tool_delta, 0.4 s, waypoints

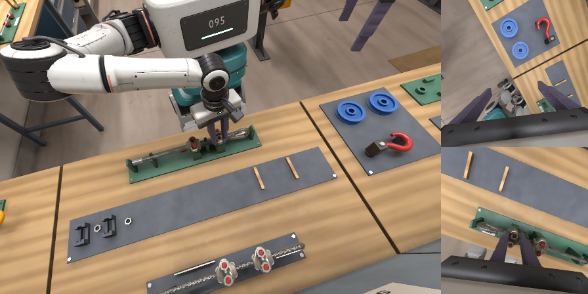R -32 556 344, 0 100 0, -88 0 -47, 29. L 345 346 551, 0 100 0, -6 0 -100, 128. Base. Camera 646, -4 87 48, 100 5 0

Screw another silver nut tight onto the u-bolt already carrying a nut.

R500500500500500463484 L500500500 B500500500
